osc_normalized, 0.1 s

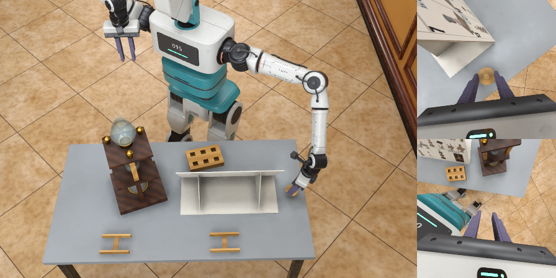R 291 -140 505, 0 0 -100, 56 -83 0, 32. L 195 609 36, 2 -26 -97, -100 -7 0, 45. Base. Camera 1207 873 1655, -51 -35 -79, -55 84 -2

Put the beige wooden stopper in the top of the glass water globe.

[0.000, 0.000, 0.000, 0.000, 0.000, 0.000, 0.50, 0.000, 0.000, 0.000, 0.000, 0.000, 0.000, 0.92, 0.000, 0.000, 0.000]
